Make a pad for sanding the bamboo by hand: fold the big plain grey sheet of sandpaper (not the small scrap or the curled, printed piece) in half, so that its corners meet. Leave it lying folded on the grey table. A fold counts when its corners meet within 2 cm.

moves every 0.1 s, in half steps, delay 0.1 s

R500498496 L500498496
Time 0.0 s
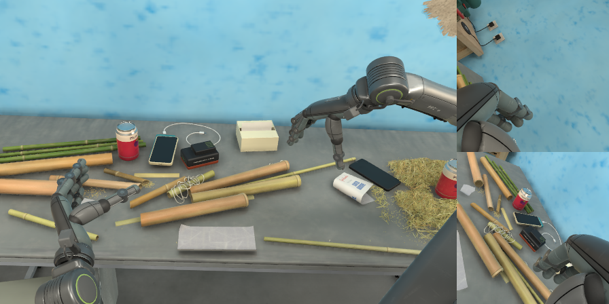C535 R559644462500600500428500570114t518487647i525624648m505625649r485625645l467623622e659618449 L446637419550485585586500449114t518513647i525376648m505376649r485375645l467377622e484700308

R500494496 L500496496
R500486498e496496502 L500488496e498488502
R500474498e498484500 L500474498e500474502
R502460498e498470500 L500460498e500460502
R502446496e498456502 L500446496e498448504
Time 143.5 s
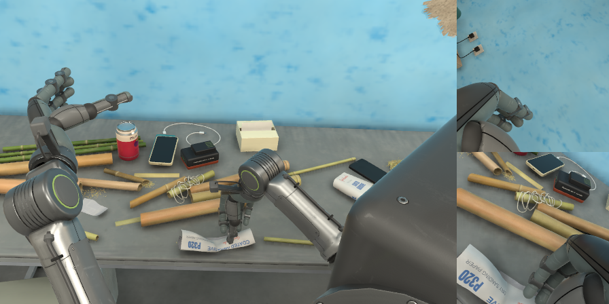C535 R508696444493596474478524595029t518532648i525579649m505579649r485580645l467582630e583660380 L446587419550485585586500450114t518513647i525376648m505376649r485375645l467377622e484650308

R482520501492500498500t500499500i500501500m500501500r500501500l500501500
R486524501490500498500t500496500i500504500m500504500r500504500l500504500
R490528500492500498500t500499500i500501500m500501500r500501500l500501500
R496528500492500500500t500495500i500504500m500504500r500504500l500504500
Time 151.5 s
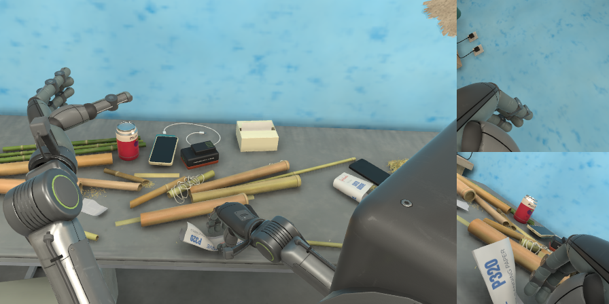C535 R503704446473592528460463584032t518532647i525581649m505582649r485581645l467584630e592663351 L446587419550485585586500449114t518513647i525376648m505376649r485375645l467377622e484650308

R504496500486502493500t499488502
R504486500480504491500t499488502
R504474500474506489500
R506464500471508487500t500493501m500501500r500501500l500501500
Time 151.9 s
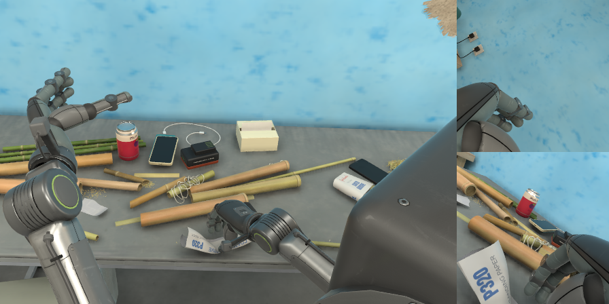C535 R504702446478596518461474588043t517520650i525581649m505582649r485582645l467584630e590663355 L446588419550485585586500450114t518513647i525376648m505376649r485375645l467377622e484650308

R506456502467510486500t500502500
R508454502465512486500t501507499i500501500r500502500
R508460502467512486500t500508499
R510464500471512487500t500506499
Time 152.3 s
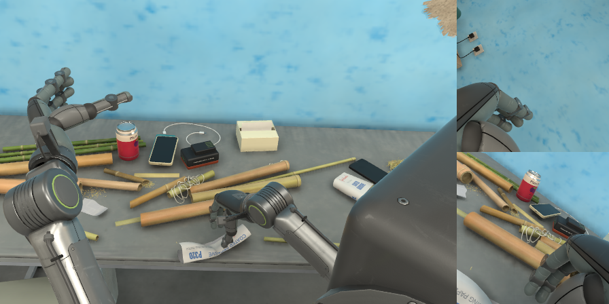C535 R505696446486599501465494594038t518526649i525582649m505582649r485583645l467585630e587663364 L446587419550485585586500450114t518513647i525376648m505376649r485375645l467377622e484650308

R508474500478510489500t500503499l500501500
R506480500484506493500
R504488500
hold
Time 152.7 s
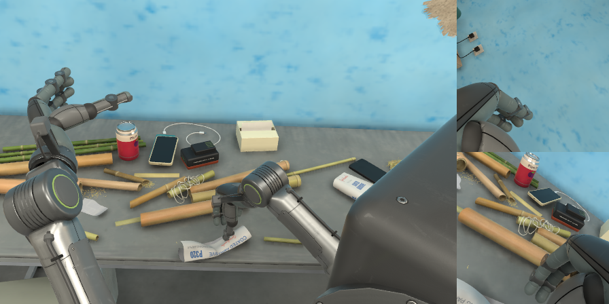C535 R506693446489599494468503595036t518529648i525582649m505582649r485584645l467586630e585662371 L446587419550485585586500450114t518513647i525376648m505376649r485375645l467377622e484650308

hold
hold
hold
hold
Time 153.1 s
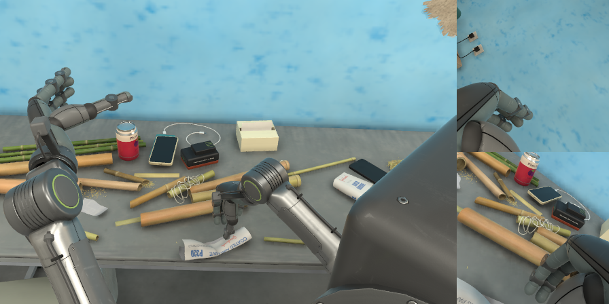C535 R506693446489599493468503595036t518529648i525582649m505582649r485584645l467586630e585661371 L446587419550485585586500449114t518513647i525376648m505376649r485375645l467377622e484650308

hold
R502498496t500501500r500499500l500499500
R504500496498496498500t500502500i500498500m500498500r500498500
R508504494496492498500m500499500r500497500l500497500
R510508492494488498500t500505499i500497499m500498499r500495500l500495500
R514512491492486498500t500502500i500497500m500497500r500498500l500497500
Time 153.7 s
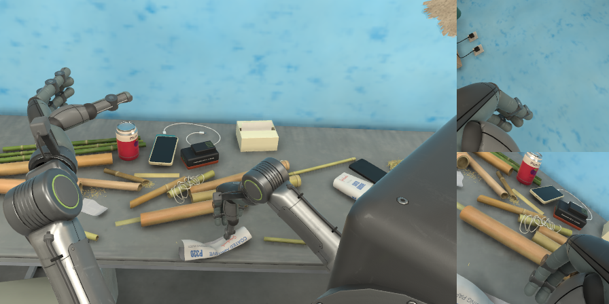C535 R507694445491599490464506593030t518532648i525580649m505581649r485579645l467582630e586662372 L446587419550485585586500449114t518513647i525376648m505376649r485375645l467377622e484650308

R517514489492482496500t500504500i500495500m500495500r500496500l500496500
R519516489490480496500r500496500l500496500
R519516487490480496500t500504500i500495500m500495500r500495500l501495500
R519518489490480496500t500504500i500496500m500495500r500496500l501496500
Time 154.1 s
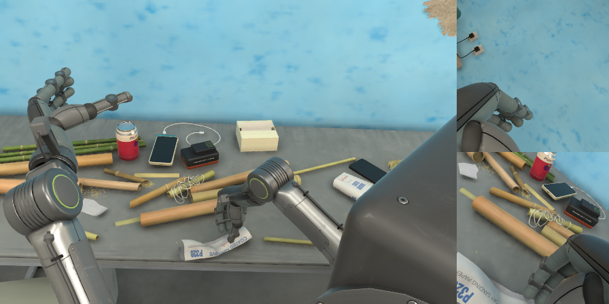C535 R510697443495599485455511589021t518536648i525574649m505575649r485575645l467577630e589662375 L446587419550485585586500449114t518513647i525376648m505376649r485375645l467377622e484650308

R519518489490482496500t500504500i500495500m500495500r500496500l500496500
R517522489492484496500t500504500
R512528491492486498500t500504500m500498500r500498500l500498500
R508534494494490498500t500502499i500498499
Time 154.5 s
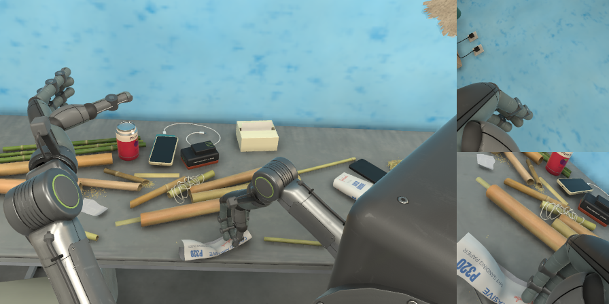C535 R513701442498598480448516584012t518540648i525570649m505571649r485571645l467574630e592662377 L446587419550485585586500450114t518513647i525376648m505376649r485375645l467377622e484650308

R504536498t499500500i500499500
R502534498498500500500t499500500r500498500l500498500
R498530500500508500500t500504499i500498499m500499499r500495500l500495500
R496522500500518500500t501506498i500497499m500499499r500494500l500494500
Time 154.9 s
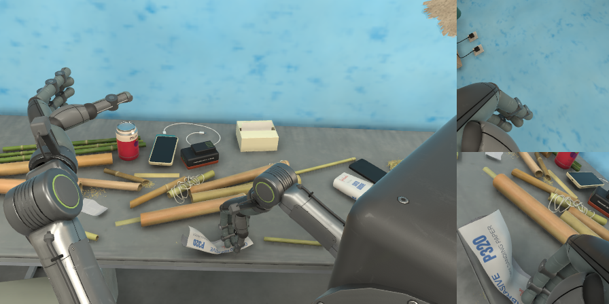C535 R513706442499598479448517584007t518542647i525568648m505568647r485568644l467570630e593662378 L446587419550485585586500450114t518513647i525376648m505376649r485375645l467377622e484650308

R496514500500528500500t500499500i500501500m500502501r500501500l500501500
R494512502500538500500t500501500i500501501m500503502r500500501l500500499
R492510502500544500500t500502500i500500501m500503502r500499501l500499500
R490510504500548500500r500499501l500497500
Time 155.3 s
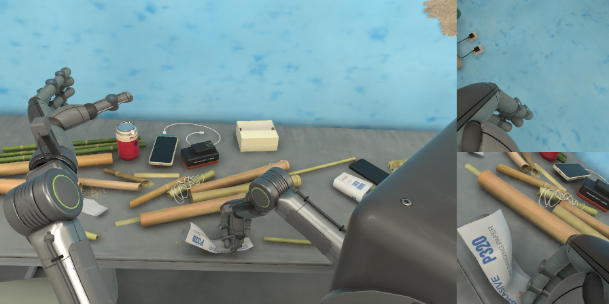C535 R511706443494598480466517592002t518545647i525564648m505565646r485564644l467569630e590662375 L446587419550485585586500449114t518513647i525376648m505376649r485375645l467377622e484650308

R490510502498548500500t500498501i500505502m499505503r500506501l500504500
R492506502498544500500i500508502m499507504r500509501
R494502500498536500500i500510502m499508504r500510501
R496492498500526500500t500498501i501510503m500508505r500508502
